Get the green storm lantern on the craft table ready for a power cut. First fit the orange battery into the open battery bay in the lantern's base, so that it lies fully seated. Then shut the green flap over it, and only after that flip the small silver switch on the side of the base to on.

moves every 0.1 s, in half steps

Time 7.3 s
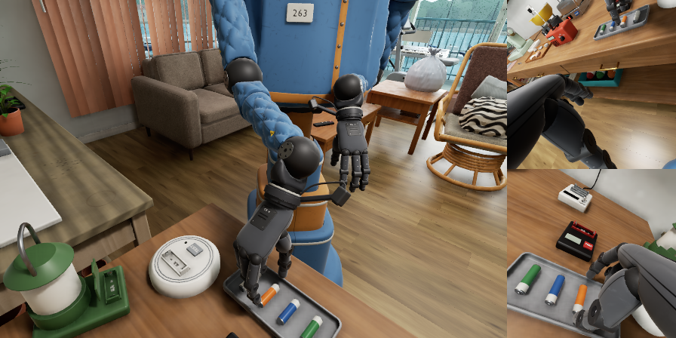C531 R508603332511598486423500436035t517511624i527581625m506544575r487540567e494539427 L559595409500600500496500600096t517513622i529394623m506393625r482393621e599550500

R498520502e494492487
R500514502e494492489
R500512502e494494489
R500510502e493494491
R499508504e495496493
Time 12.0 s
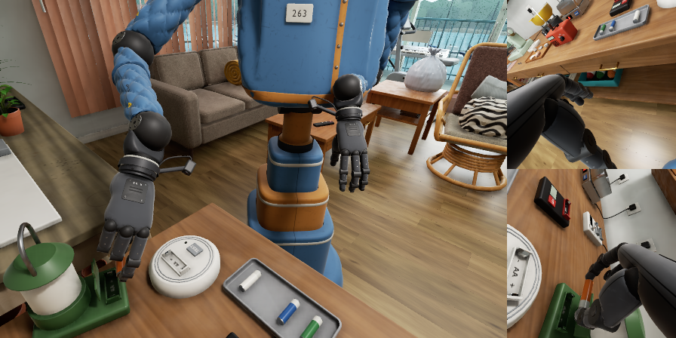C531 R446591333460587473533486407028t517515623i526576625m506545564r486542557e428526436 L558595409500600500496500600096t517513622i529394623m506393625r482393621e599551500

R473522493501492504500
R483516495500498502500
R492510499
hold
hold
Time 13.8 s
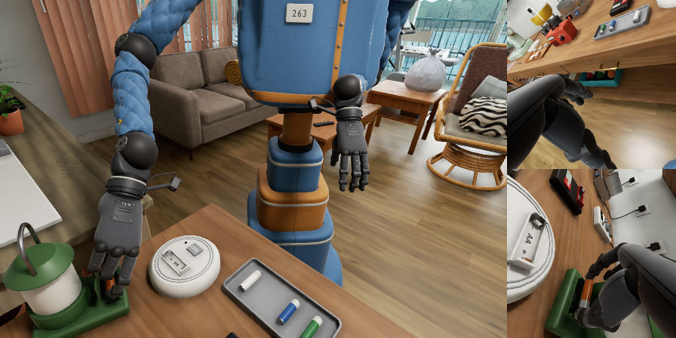C531 R441600333459587472538488408029t517515623i526576625m506545564r486542557e430527435 L558595409500600500496500600096t517513622i529394623m506393625r482393621e599551500

Rt501503500i500497500m500500499
Rt500499500i500501500m500500501
Rt500499500i500501500m500500501
Rt500498500i500502500
Rt500497500i500502500
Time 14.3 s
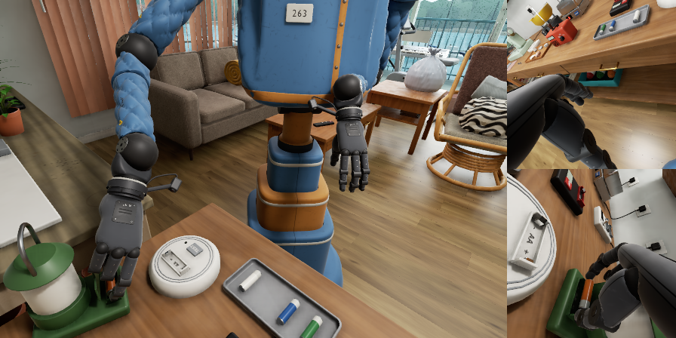C531 R441600332459587472538488408031t517514623i526578625m506545564r486542557e430527435 L558595409500600500496500600096t517513622i529394623m506393625r482393621e599551500

hold
hold
Rt501497500
R499496504
R499496508t501497500
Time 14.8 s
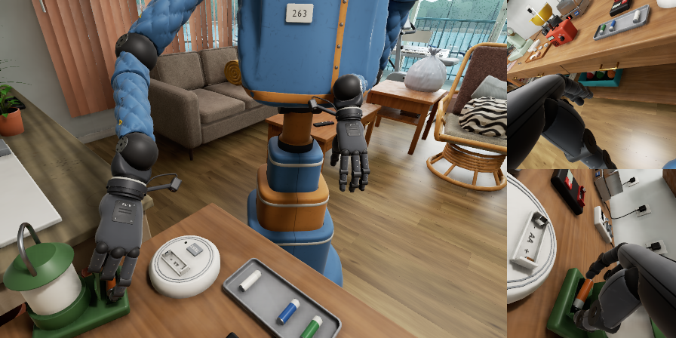C531 R441600333459587472538488408034t517512623i527580625m506545564r486542557e430527435 L558595409500600500496500600096t517513622i529394623m506393625r482393621e599551500

R498496510
R499494508
R499490506t500501500m500499504r500499504
R499486504t500502500
R500484502r500499503
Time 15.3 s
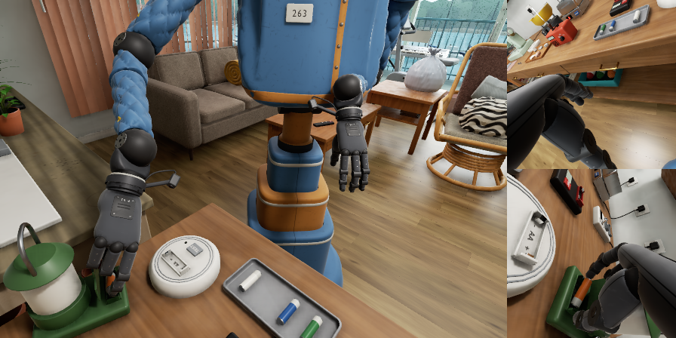C531 R440599334459587472538488408034t517511623i527580625m506544567r487541560e428527437 L558595409500600500496500600096t517513622i529394623m506393625r482393621e599551500

R501482504
R499482508502500502500m500500501r500500501
R494484511m500500504r500499503
R495490507502500502500m500500505r500499504
Rm500500505r500499504
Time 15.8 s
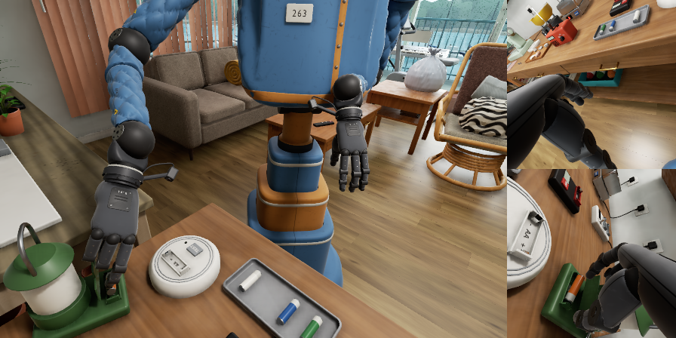C531 R439596336458586473538490408033t517512623i527580625m506544572r487540563e426525438 L558595409500600500496500600096t517513622i529394623m506393625r482393621e599550500

R502496502r500500503
hold
hold
R500500502
R499506504498502498500
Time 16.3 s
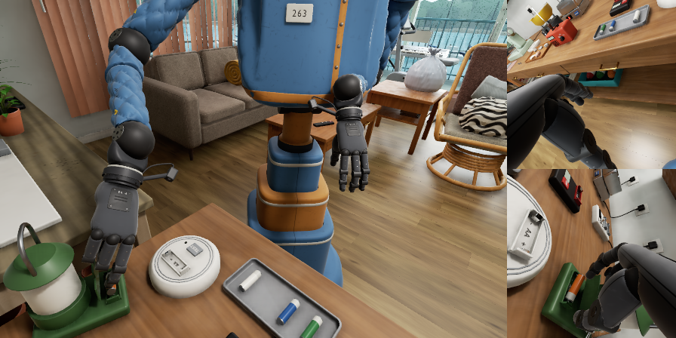C531 R439596336458586473538490408033t517512623i527580625m506544574r487540566e426525438 L558595409500600500496500600096t517513622i529394623m506393625r482393621e599551500

R501508504
R502508502500500500500
R502508500
R502508502
R502508502
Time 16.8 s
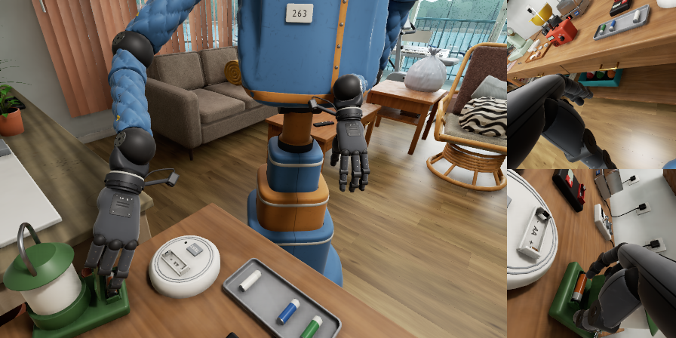C531 R439599336458587473538489408034t517512623i527581625m506544574r487540566e427526438 L558595409500600500496500600096t517513622i529394623m506393625r482393621e599551500

R500506502e503498494
hold
hold
R504492503501500504500
R506480503500500510500t499498500i500503500
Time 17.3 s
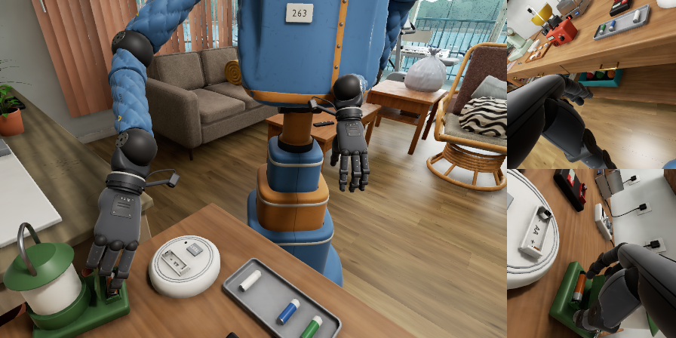C531 R439599336456586473538490408033t517512623i527580625m506544574r487540566e427526437 L558595409500600500496500600096t517513622i529394623m506393625r482393621e599550500

R508468503492500521500
R509462508485500528500
R509462508482500532500t500496500i500503500
R504468503483500530500
R504482501491500519500
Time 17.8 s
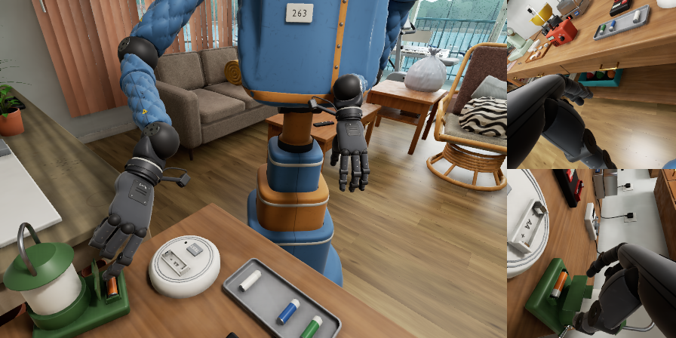C531 R440590336437568462541488410040t517508623i527584625m506544574r487540566e428529441 L558595409500600500496500600096t517513622i529394623m506393625r482393621e599550500

R502490500i500501500
hold
hold
R490496498492500513500
R479496492486500524500
